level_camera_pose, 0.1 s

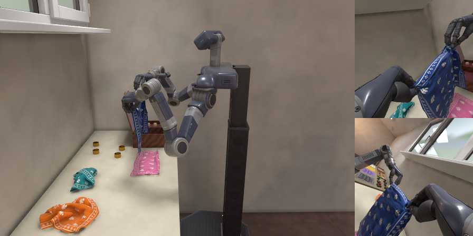R -214 310 1564, -30 78 -55, -37 -63 -69, 0, tips 16 45 122, 22 50 126, 3 46 125, -13 47 122, -27 49 109. L -229 363 1348, -12 88 46, 86 33 -40, 0, tips 15 -44 124, 22 -51 126, 5 -45 124, -12 -47 122, -28 -49 109. Base. Camera 1542, 0 29 96, 100 0 0
R447578641470578445463437431000t500500500i500500500m500500500r500500500l500500500 L443591587488588546586533460000t500500500i500500500m500500500r500500500l500500500 B500500500

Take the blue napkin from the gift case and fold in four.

R446580640469579448460439432000t504531482i497476488m502489493l499500500 L444589584483589543587534464000t506463478i495525487m500508495
